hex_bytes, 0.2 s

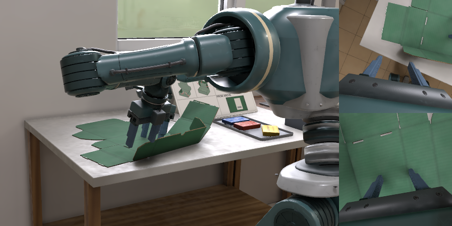R -45 447 1509, -22 95 -22, -70 0 71, 70. L -67 378 1238, -25 94 25, 72 1 69, 70. Base. Camera 465, 1 23 97, 100 -3 0

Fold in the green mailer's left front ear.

8008008008008008005DA8017FA7FE8008008005D8800800800
